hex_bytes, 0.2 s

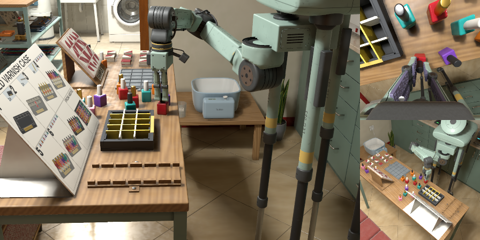R -53 494 1340, 0 100 0, 23 0 97, 15. Base. Camera 562, 0 40 92, 100 -1 0

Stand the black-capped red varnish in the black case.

7FF801702800800800F10800800800
